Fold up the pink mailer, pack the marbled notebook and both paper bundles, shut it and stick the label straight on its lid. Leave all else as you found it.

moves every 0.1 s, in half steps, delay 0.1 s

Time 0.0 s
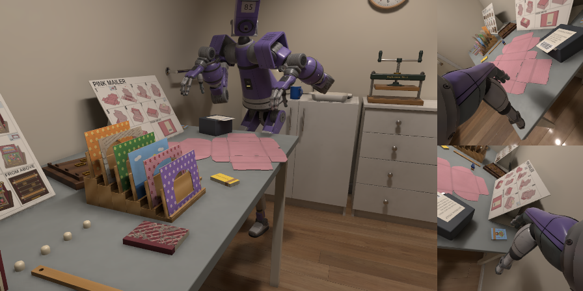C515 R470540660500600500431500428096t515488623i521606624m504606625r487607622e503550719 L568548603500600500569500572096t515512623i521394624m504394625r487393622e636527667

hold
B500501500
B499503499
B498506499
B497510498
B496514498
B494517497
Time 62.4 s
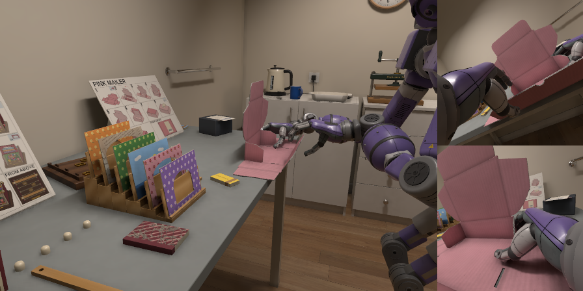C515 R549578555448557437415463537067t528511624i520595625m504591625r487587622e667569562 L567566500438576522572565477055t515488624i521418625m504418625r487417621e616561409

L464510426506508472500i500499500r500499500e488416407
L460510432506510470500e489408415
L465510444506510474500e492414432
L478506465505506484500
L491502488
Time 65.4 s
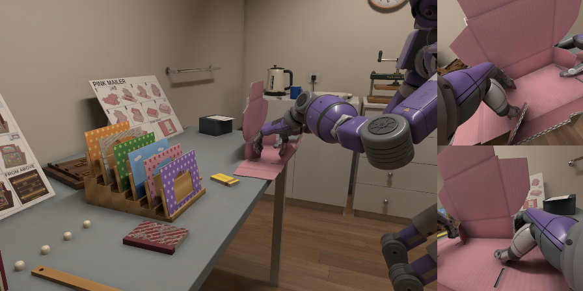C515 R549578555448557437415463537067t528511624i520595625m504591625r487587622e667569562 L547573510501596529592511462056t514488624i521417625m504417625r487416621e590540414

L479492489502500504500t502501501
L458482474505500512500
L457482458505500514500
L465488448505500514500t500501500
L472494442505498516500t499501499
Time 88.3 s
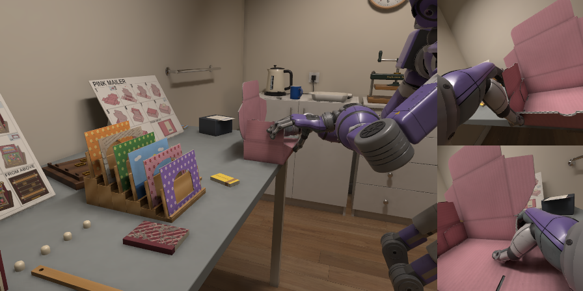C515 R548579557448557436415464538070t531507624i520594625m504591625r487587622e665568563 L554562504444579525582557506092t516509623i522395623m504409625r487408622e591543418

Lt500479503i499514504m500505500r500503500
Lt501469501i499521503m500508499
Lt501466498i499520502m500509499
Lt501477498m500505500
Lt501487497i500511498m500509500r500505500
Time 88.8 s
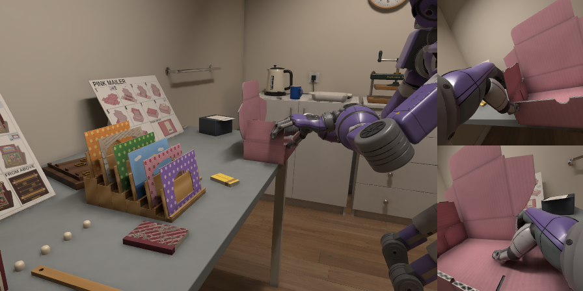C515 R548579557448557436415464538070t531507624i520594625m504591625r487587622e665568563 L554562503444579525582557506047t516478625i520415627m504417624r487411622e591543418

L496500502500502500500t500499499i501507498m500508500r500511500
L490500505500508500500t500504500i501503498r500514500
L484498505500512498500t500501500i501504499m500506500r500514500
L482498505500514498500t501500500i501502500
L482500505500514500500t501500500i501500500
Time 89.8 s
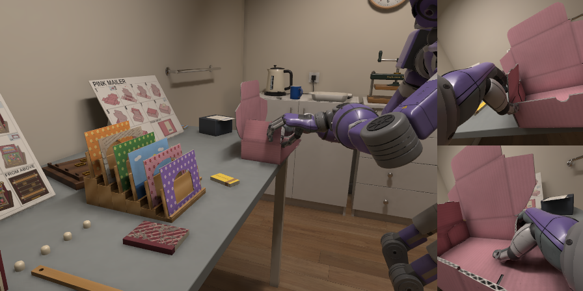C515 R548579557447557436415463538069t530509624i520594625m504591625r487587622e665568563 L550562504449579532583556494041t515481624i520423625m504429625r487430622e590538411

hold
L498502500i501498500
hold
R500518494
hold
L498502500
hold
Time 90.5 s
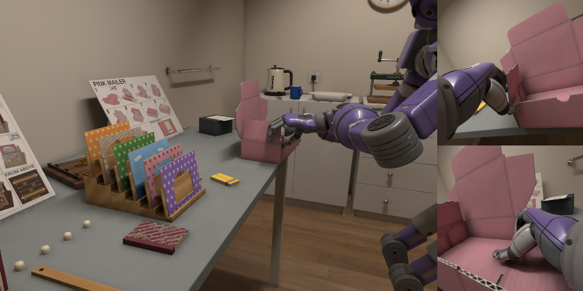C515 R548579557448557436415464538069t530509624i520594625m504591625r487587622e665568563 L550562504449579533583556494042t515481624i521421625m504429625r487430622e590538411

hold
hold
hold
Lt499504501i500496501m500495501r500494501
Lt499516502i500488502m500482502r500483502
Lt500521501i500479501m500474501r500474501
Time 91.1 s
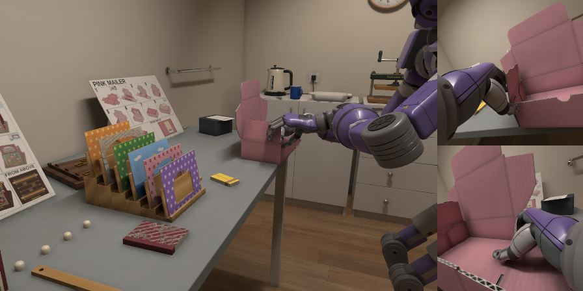C515 R548579557448557436415464538069t530509624i520594625m504591625r487587622e665568563 L550562504449579533583556494048t515484625i520419626m504425625r487426623e590538411

Lt501521499i501484500m500476499
Lt501515497i501488498r500484498
Lt501510497i501494498r500492498
Li500495498
Lt500501500
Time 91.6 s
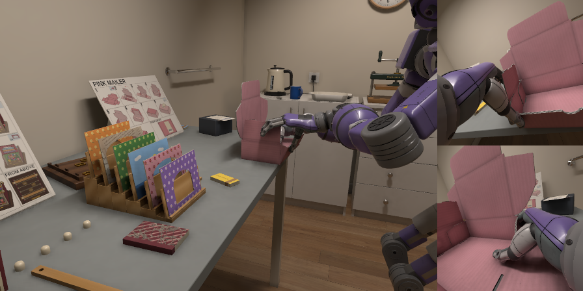C515 R548579557448557436415464538069t530509624i520594625m504591625r487587622e665568563 L550562504449579533583556494096t515512623i521397625m504398625r487398622e590538411

Lt500497501i500497499
Lt500495502
hold
L488500507500506494500t500495501
L475500514497514488500t500496501i500502500m500502500r500503500
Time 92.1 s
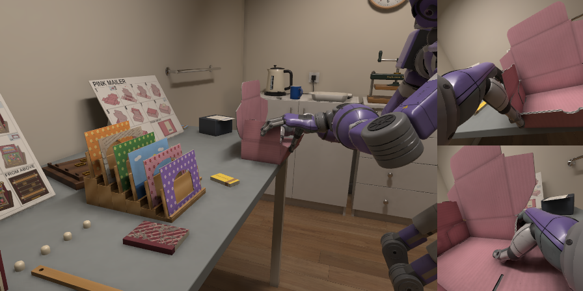C515 R548579557448557436415464538068t530509624i520594625m504591625r487587622e665568563 L550562504449580533583556493096t515511624i521395624m504398625r487397622e590538411

L467500514497518484500t500489502i500507502m500504500r500505500
L467502512497518484500t500488503i500508502m500505500
L481500511498522492500t500493502i500502500m500502500
L495500514496530502500i501499500m500502501r500503500
L505502516496534508500t500499501m500501500r500503500
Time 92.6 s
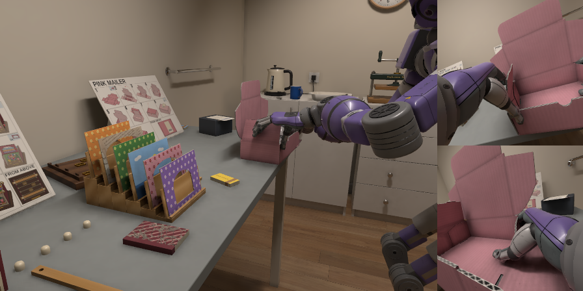C515 R548579557448557436415464538068t531509624i520594625m504591625r487587622e665568563 L544562508464585538585547477086t515505625i519405627m504402625r487402622e588532408

L507500518496534508500t499500500i502496499e499478482
L507502520492534506500t500501500i502497499e493472488
L507506522488534505500t500501500m500499500r500501500
L507510522484532499500
L505512522480528495500
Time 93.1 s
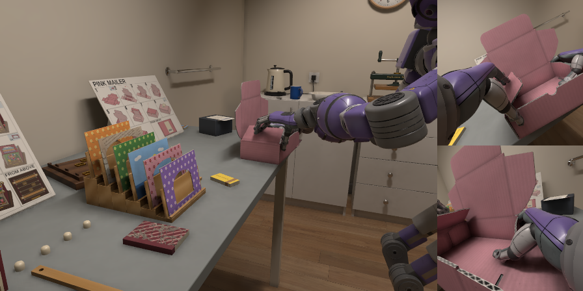C515 R548579557448557436415464538068t530509624i520594625m504591625r487587622e665568563 L546562512471586542571548449089t515507624i519403627m504403625r487405622e587526405

L503512520476526493500i502496499m500496500r500493500
L501514520473522490500t500501500m500499500r500501500
L501516520471516486500m500501500r500502500
L499520518469510486500
L499522512467504488500e471460554
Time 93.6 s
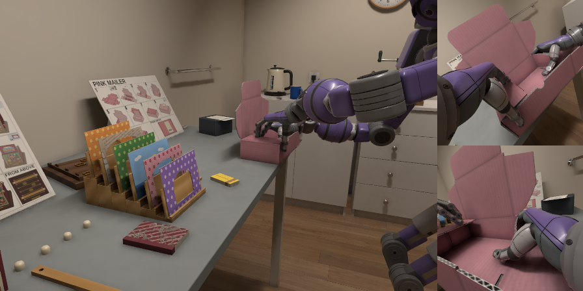C515 R548579557448557436415464538068t530510624i520594625m504591625r487587622e665568563 L547566517486596524563528427092t515509624i521402626m504401625r487405622e580515412

R498518496 L496522506467498490500e475466556
L494522502467494490500
L492524498467490490500
L492524494465488492500
L491524490466488494500
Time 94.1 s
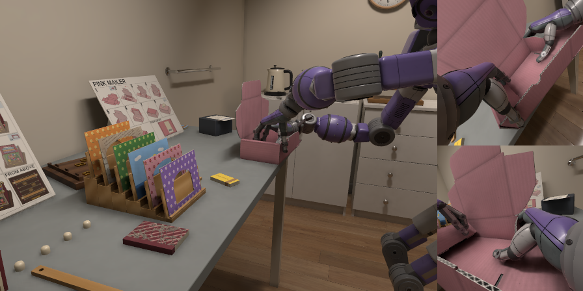C515 R548579557448557436415464538068t531510624i520594625m504591625r487587622e665568563 L547571516494600495567500425094t515511623i521401626m504402625r488404621e574507425

L494518492478492495500
hold
L494508496498498500500
hold
hold
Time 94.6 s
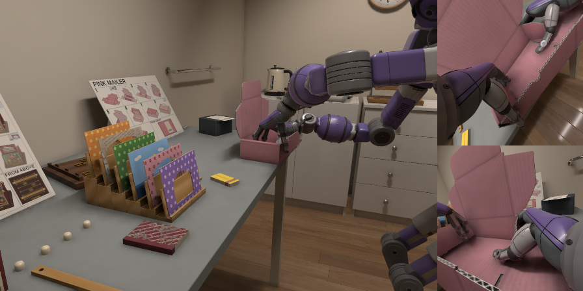C515 R548579557448557436415464537068t531510624i520594625m504591625r487587622e665568563 L547573515496598481569489429095t515511623i521401626m504402625r488404621e573505433

L498514494504506508500
L501520488511516515500
L501520484511524513500
L497514484509526510500e508502461
L495510484504528506500
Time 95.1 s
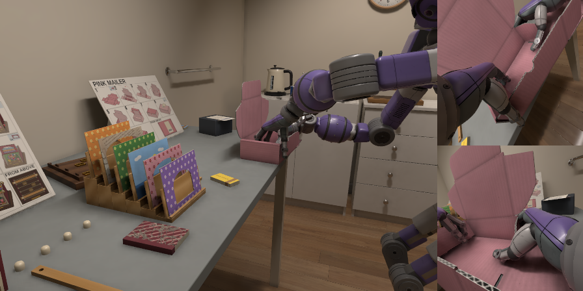C515 R548579557448557436415464537068t531510624i520594625m504591625r487587622e665568563 L547575513485598488560499420093t515509624i521401626m504402625r488404621e574507428

L493506482502530502500
L491504481502530500500
R500518496 L491502483502528500500
L493502488500518498500r500501500
Lr500501500
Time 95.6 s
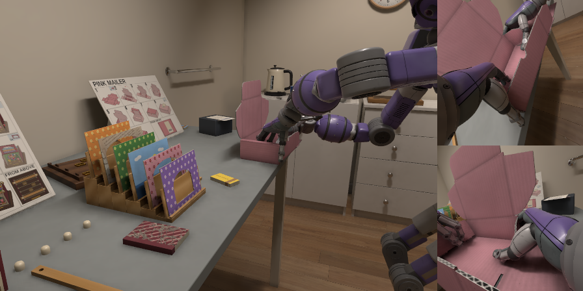C515 R548579557448557436415464537068t531510624i520594625m504591625r487587622e665568563 L546576510481598494536501407092t516509624i521401626m504402625r487403621e575505420

hold
hold
L492504496502508504500t499495501i500501500m500501500
L488504495502518506500t499488503i500505501m500503500r500503501
L488504493502522508500t498487502
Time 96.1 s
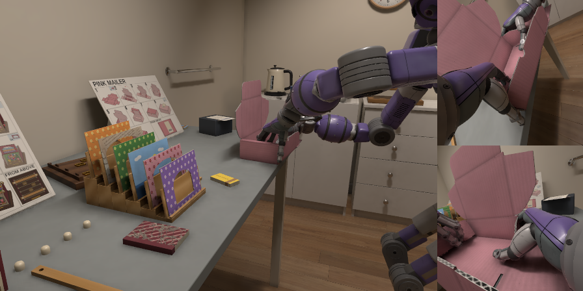C515 R548579557448557436415464538067t531510624i520594625m504591625r487587622e665568563 L546576509479598495531502405088t517507625i521404627m504403625r487402621e575504419

L486506495504524508500t498488502i500502500m500503500
L486506497504522508500t498490501i500500499
L486506497502522508500t498492501i500500499m500503500
R500518496 L488506499502522508500t498491501i500499499
L486506501502520508500t498491500i500499498m500503500e496484508
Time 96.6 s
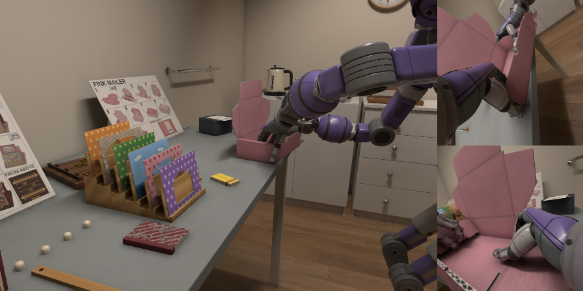C515 R548579557447557436415463538066t531511624i520594625m504591625r487587622e665568563 L543576509471596503510506401069t517495627i521414629m504407625r487403622e576503417

L486506503503520510500t499491500m500503500r500502500
L486504505503518510500t499492500i500501499m500504500r500503500
R500518496 L486502505503518512500t499492499i500503499m500506500
L484502507503520514500t499491499i500505500m500507500r500503500
L484502507501520514500t499490498i500506499m500507499r500503500
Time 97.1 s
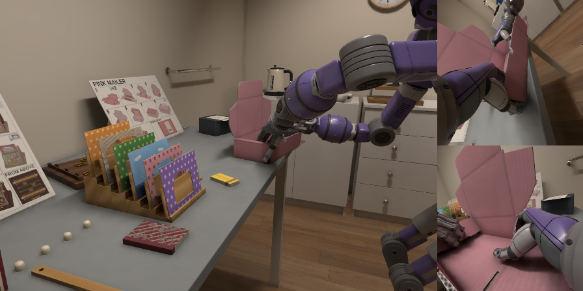C515 R548579557447556437415463538065t531512624i520594625m504591625r487587622e665568563 L540576509463592511492508401059t518486627i521414627m504410625r487407622e575499418

L484500507501518516500t499488498i500509499m500509499r500503500e498504506
L485498509503518520500t499482495i500518497m500516498r500503500e502520496
L483498509505520522500t499479494i500519496m500516498r500504500e504528492
L481498511505520522500t500476493i500517496m500514499r500504500e502528496
L481496513505520522500t500484496i500508499
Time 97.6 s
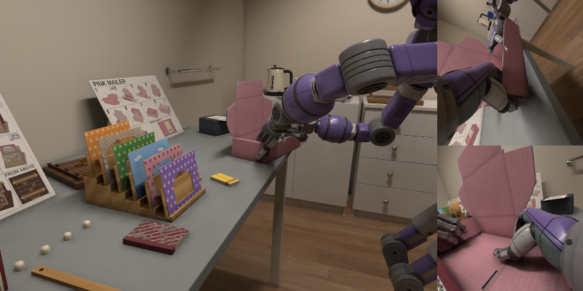C515 R548579557447556437415463538065t530513624i520594625m504591625r487587622e666568562 L535576511450584520473508404029t517475624i521432624m504429623r488412622e576502418

R498518494 L481494515505520524500t499491498i500501501m500503501r500502500
L481494515505518524500t498495499i500498501
L485496513505514518500t498497499i500497500m500499500r500501500
L489498511503508512500t499495499i500499500m500499500r500501500
R500520492 L490500509503502510500t500487497i500504499m500501500r500502500
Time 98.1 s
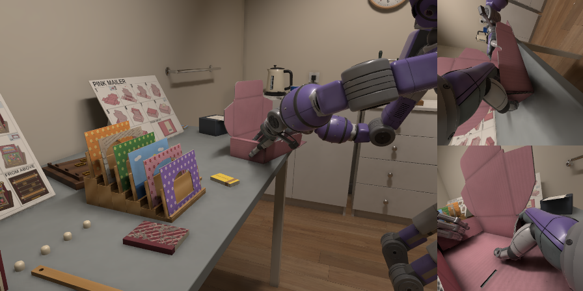C515 R548579558447556437415463539064t530513624i519594625m504591625r487587622e666568563 L531575513440574532458505410028t517475624i521431625m504432624r488415622e577510416

L490502509503502510500t501478493i499510497m500506498r500504500
L492502508502502508500t501471490i499515496m500508498r500505499
L493502510502502508500t501472490r500505499
L493500514503502510500t501471489i500511497m500508498r500505500
L495500516503504510500t501472489i500511497m500508498r500505500
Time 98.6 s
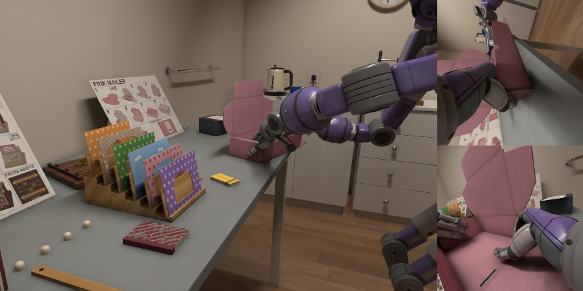C515 R548579558447556437415463539064t530514624i519595625m504591625r487587622e666569563 L529575514435569534456502410015t518468622i520439623m504438623r488421621e578512416

L495500516503504510500m500508498r500505500
L495500516503502510500r500505500
L495500518503502510500i499508497m500507497r500504500
L493500518505504510500t499473488r500504500
L495502516504502508500t499472488i499511496m500506498r500504499
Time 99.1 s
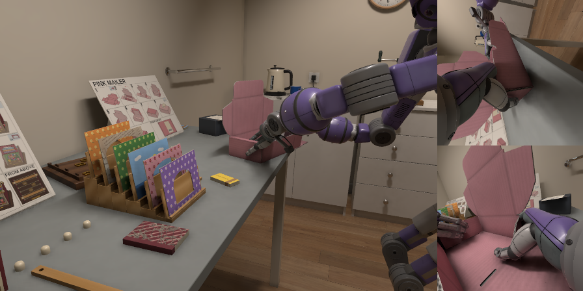C515 R548579558446556437416463539064t530514624i519595625m504591625r487587622e666569563 L528574515432564536453500412012t520468623i521442623m504440623r488428621e577513416

Lr500504499
hold
hold
Lr500502500
hold
L495502514504504504500
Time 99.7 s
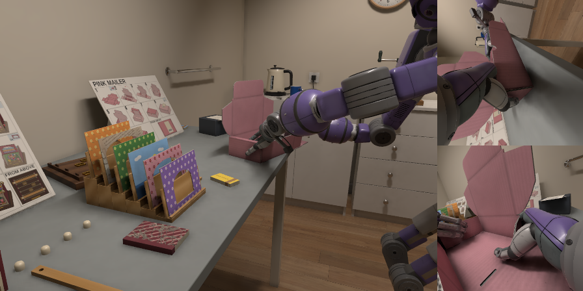C515 R548579559446555437416463540064t530514624i519595624m504591625r487587622e666569563 L528574515432564536453500412011t520468623i520443623m504441624r488433620e578514416

L495500512510510501500t499471487r500502500
L494498508514514501500
L496496506514516501500
L496494506514516501500r500502500
L498494506514516499500
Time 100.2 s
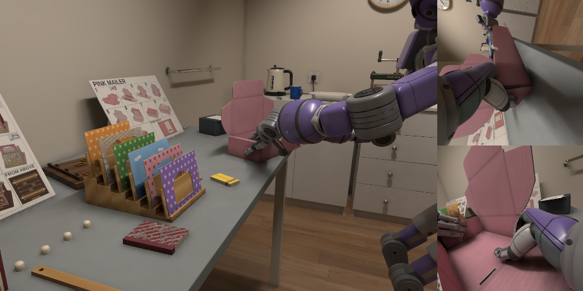C515 R549579559446555437416463540064t530514624i519596624m504591625r487587622e666569563 L527574516438564546445507417011t521468623i520443623m504441624r488436620e582525415

L500494508512512501500
Lt497473488i500510495m501505497r500502500
hold
hold
L508496504
